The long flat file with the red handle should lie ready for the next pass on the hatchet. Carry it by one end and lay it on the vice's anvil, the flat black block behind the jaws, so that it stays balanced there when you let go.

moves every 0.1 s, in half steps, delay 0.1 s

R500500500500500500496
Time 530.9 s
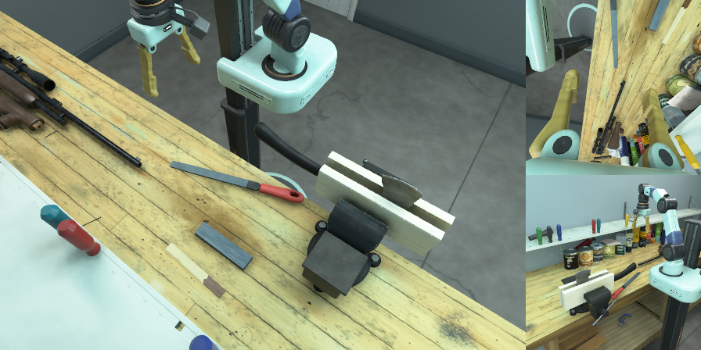C558 R455611375500600500440500420100e493567406

R505508497498498498500
R509520491499498494492
R519542481496494485500
R529566470493492479494
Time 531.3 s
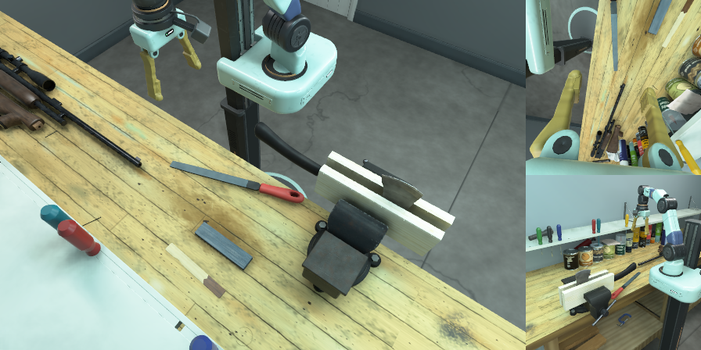C558 R456614374503600499441501419092e493567406

R538582465492490474500
R542590464490490472496
R546592467490490472500
R547592469490490474496
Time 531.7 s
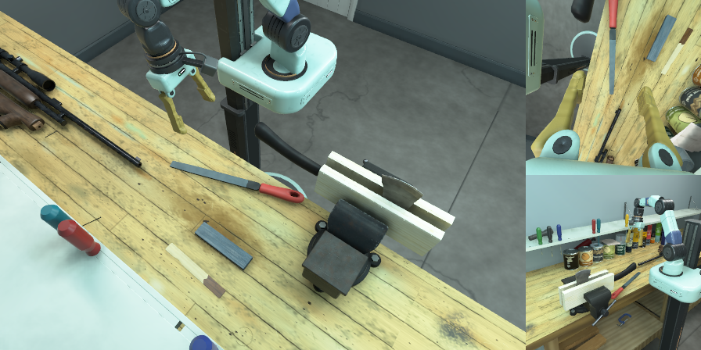C558 R464632367523597494448507415083e491569403

R549590471488490474500
R553590472488490476496
R556588476489490476500
R560586479489492476495
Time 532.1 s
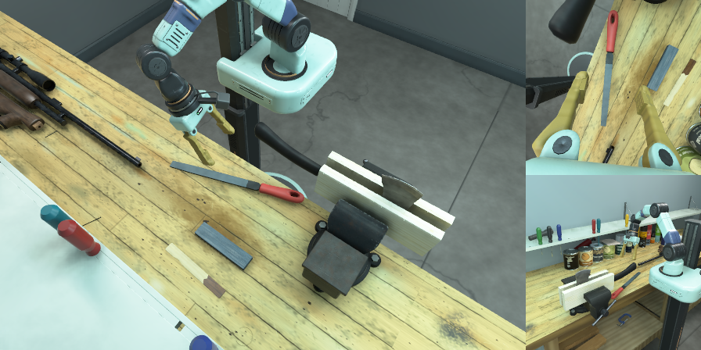C558 R475652361541591490456510411075e486574398

R564584481489492478500
R567582484491492478496
R571578487491492478500
R570572491491494480496
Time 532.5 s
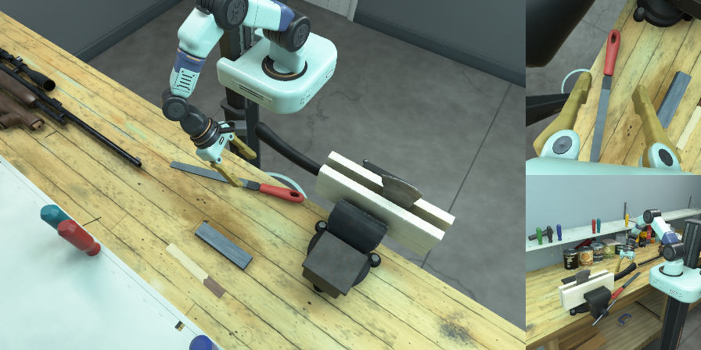C558 R489670357556582488463511408066e481583390

R557556495492496485500
R541538496496496489500
R523520497
R508508499498500498500
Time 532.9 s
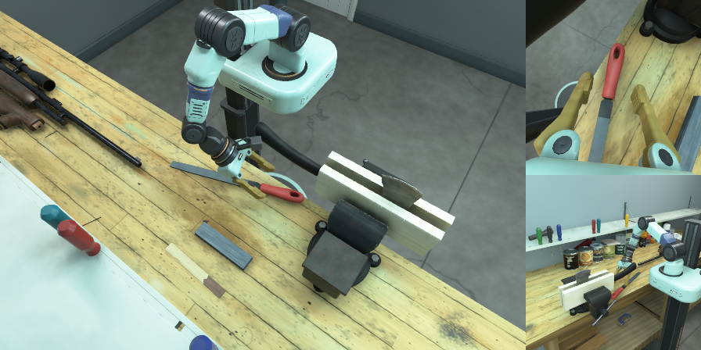C558 R500681356565575487468511406062e479593384

hold
hold
R500500500500500500496
R504506501
R508516499500500500489
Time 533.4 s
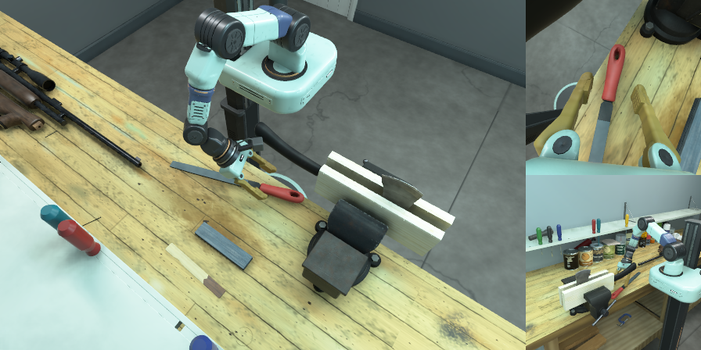C558 R501681356565574486468511406062e479594383

R514530498
R518538499500500502494
R518534499
R512524500
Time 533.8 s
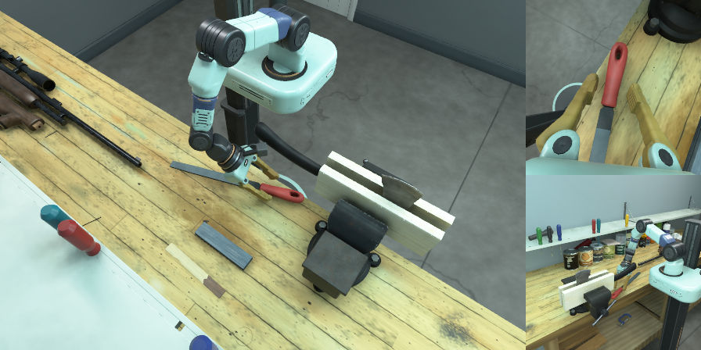C558 R504688356565575486468511406046e480598381

R506510499
hold
hold
R500502500500500500460
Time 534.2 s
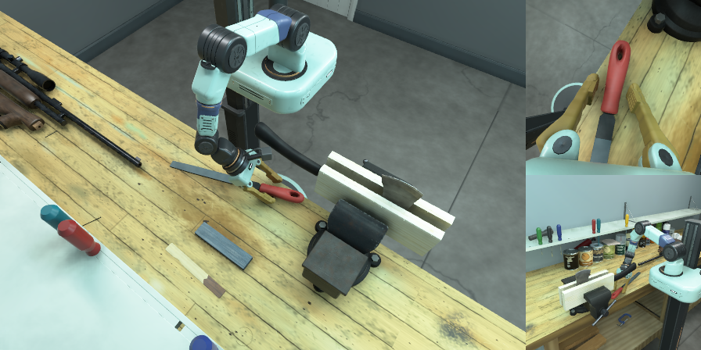C558 R505690356565575486468511406046e480599380

R500502500500500498460
R500500500500500498460
hold
R500502500500500500460
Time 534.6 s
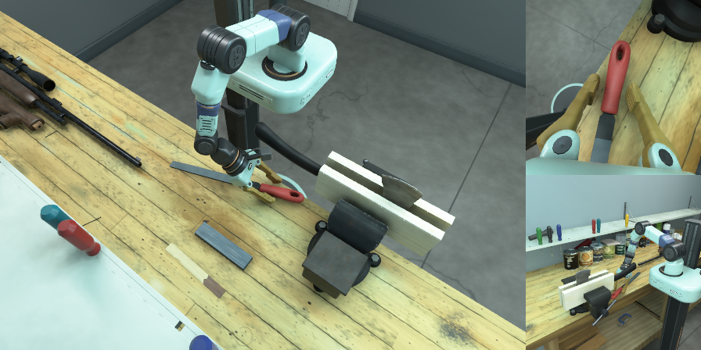C558 R505690356566574486468511406034e480600380

R500500500500500500472
hold
hold
R495500495501502506500
R485500490502504514500
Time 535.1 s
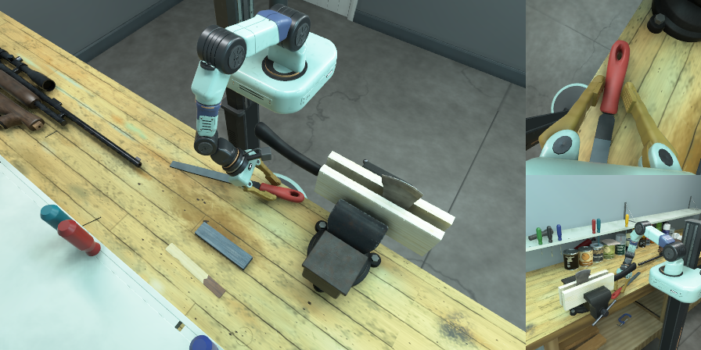C558 R505690356565574486468511406028e480599380

R474502484504506525500
R465502480507508531500
R461502480509508536500
R463502480509506536500
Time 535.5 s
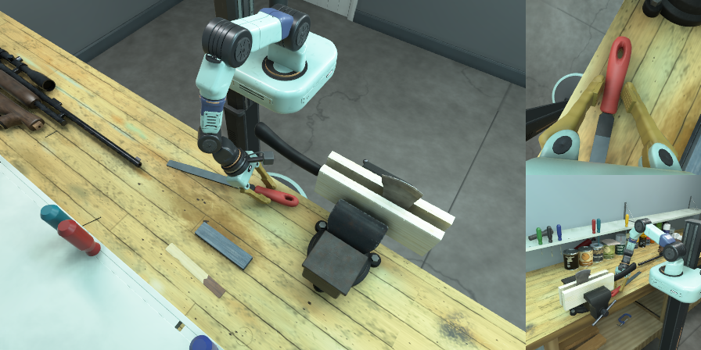C558 R500690353552584486462509408028e483595380

R466500483511506536500
R472500486511506536500
R479500491510504538500
R486500496512500538514
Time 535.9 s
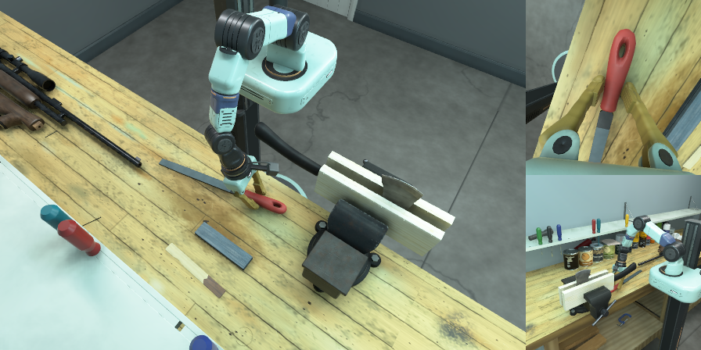C558 R493690349528596491455504411028e490590378

R496502497515500535500
R501502496515500535500
R503504496517498535500
R503506496517498535500
